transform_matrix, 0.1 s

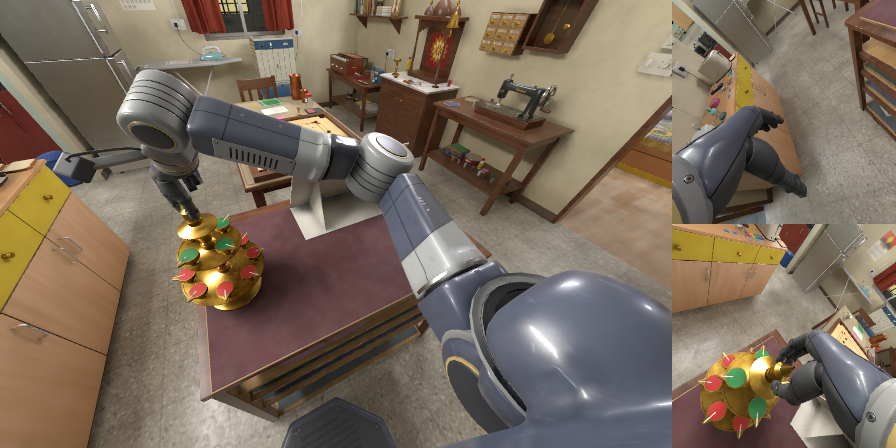R 545 95 1142, 0 0 -100, 92 40 0, 27, tips 15 26 124, 24 68 126, 6 68 125, -10 42 56, -22 41 52. L 429 556 983, 0 0 -100, -100 -9 0, 96, tips 15 12 123, 21 -106 124, 4 -106 125, -13 -107 122, -28 -104 102. Base. Head -25 45. Camera 108 -33 1445, 64 -30 -71, -42 -91 0
right matrix: -0.403 0.915 -0.001 0.545 0.915 0.403 -0.001 0.095 -0.001 -0.001 -1.000 1.142; gripper: 0.027; thumb: 0.015 0.026 0.124; index: 0.024 0.068 0.126; middle: 0.006 0.068 0.125; ring: -0.010 0.042 0.056; little: -0.022 0.041 0.052
left matrix: 0.086 -0.996 0.002 0.429 -0.996 -0.086 -0.002 0.556 0.002 -0.001 -1.000 0.983; gripper: 0.096; thumb: 0.015 0.012 0.123; index: 0.021 -0.106 0.124; middle: 0.004 -0.106 0.125; ring: -0.013 -0.107 0.122; little: -0.028 -0.104 0.102
base: 0.000 0.000 0.000
head: -0.435 0.784

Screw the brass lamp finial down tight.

right matrix: -0.764 0.646 -0.001 0.545 0.646 0.764 -0.002 0.094 0.000 -0.003 -1.000 1.142; gripper: 0.033; thumb: 0.014 0.022 0.124; index: 0.024 0.071 0.126; middle: 0.006 0.072 0.125; ring: -0.010 0.041 0.057; little: -0.021 0.041 0.052
left matrix: 0.087 -0.996 0.002 0.430 -0.996 -0.087 -0.001 0.557 0.001 -0.002 -1.000 0.983
